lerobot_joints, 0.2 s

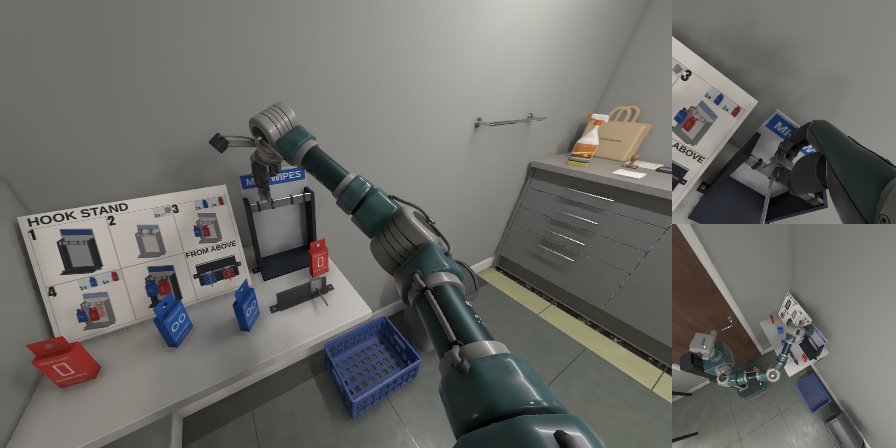R joints 92 22 -56 63 -131 79 -151, 756 -107 270, 19 1 -98, 98 6 19, 7, tips 15 39 124, 24 61 125, 6 62 124, -10 43 56, -22 41 51. Torso joints 583. Base. Head -24 30. Camera 137 -40 509, 79 -35 -50, -41 -91 0
{"j1.pos": 91.7, "j2.pos": 22.2, "j3.pos": -56.4, "j4.pos": 63.3, "j5.pos": -130.7, "j6.pos": 79.4, "j7.pos": -151.3, "grip.pos": 7, "thumb_x.pos": 14.8, "thumb_y.pos": 39.1, "thumb_z.pos": 123.9, "index_x.pos": 24.0, "index_y.pos": 60.7, "index_z.pos": 124.5, "middle_x.pos": 6.1, "middle_y.pos": 61.7, "middle_z.pos": 124.4, "ring_x.pos": -9.8, "ring_y.pos": 42.9, "ring_z.pos": 56.2, "little_x.pos": -21.6, "little_y.pos": 41.4, "little_z.pos": 50.9, "t1.pos": 583.4, "forward.pos": 0.0, "left.pos": 0.0, "turn_left.pos": 0.0, "pan.pos": -24.0, "tilt.pos": 30.1}

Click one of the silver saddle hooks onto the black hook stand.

{"j1.pos": 91.8, "j2.pos": 20.6, "j3.pos": -57.7, "j4.pos": 60.1, "j5.pos": -131.8, "j6.pos": 78.4, "j7.pos": -151.6, "grip.pos": 0, "thumb_x.pos": 17.8, "thumb_y.pos": 64.2, "thumb_z.pos": 112.8, "index_x.pos": 21.8, "index_y.pos": 48.1, "index_z.pos": 119.7, "middle_x.pos": 5.2, "middle_y.pos": 51.3, "middle_z.pos": 120.1, "ring_x.pos": -9.9, "ring_y.pos": 43.2, "ring_z.pos": 56.1, "little_x.pos": -21.2, "little_y.pos": 41.5, "little_z.pos": 50.8, "t1.pos": 583.4, "forward.pos": 0.1, "left.pos": 0.0, "turn_left.pos": 0.0, "pan.pos": -24.0, "tilt.pos": 30.2}
